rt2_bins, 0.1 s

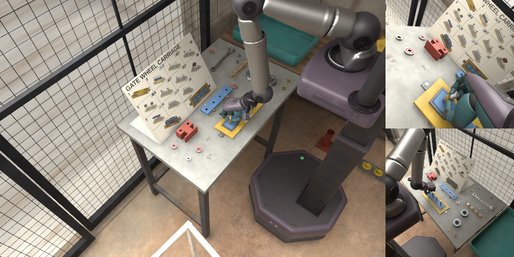R 357 222 837, 0 0 -100, 97 26 0, 5, tips 18 32 106, 18 59 108, 7 44 63, -10 42 56, -22 42 51. Base. Camera -74 897 1883, 41 -42 -81, -76 -65 -6

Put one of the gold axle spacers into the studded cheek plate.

0 128 128 124 128 128 128 255 128 128 128 128 128 128 128 128 128 128 128 128 128 128 128 128 128 128
